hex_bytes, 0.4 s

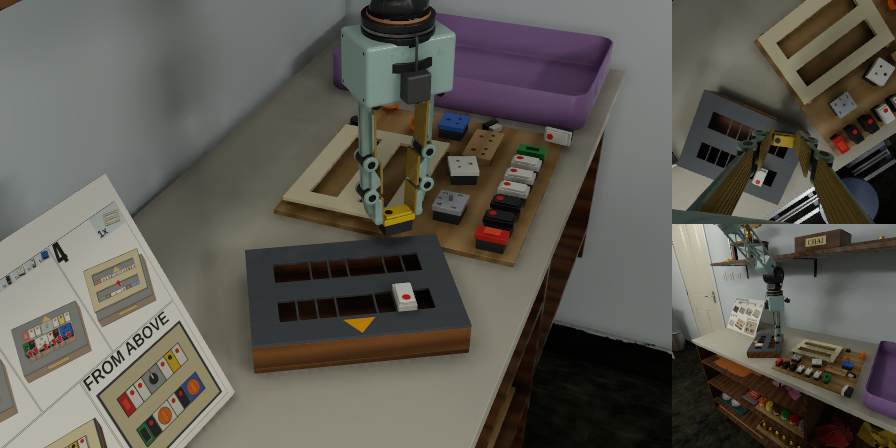R 70 639 1007, 1 100 0, 92 0 39, 45. Base. Camera 758, -1 56 83, 100 1 0

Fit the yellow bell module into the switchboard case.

67A4887D67E97FC148CB6800800800
